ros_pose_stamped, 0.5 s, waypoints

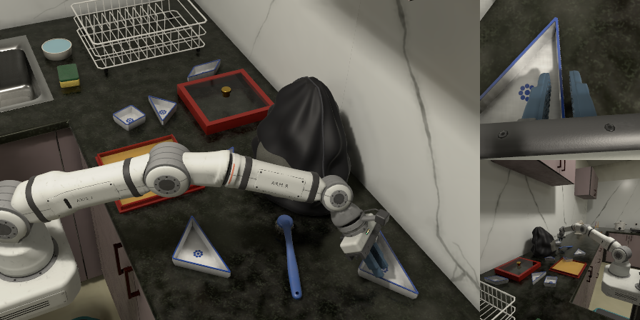R 800 -456 59, 35 -53 -77, -82 -57 1, 20. Base. Camera 74 -1092 1166, 36 66 -66, 89 -45 3
pose: {position: {x: 0.8001, y: -0.4558, z: 0.0588}, orientation: {x: 0.833, y: -0.438, z: 0.297, w: 0.160}}
gripper: {position: 0.0203}
base: {forward: 0.0000, left: 0.0000, turn_left: 0.000}

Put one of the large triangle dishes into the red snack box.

pose: {position: {x: 0.8006, y: -0.4556, z: 0.0325}, orientation: {x: 0.832, y: -0.437, z: 0.300, w: 0.163}}
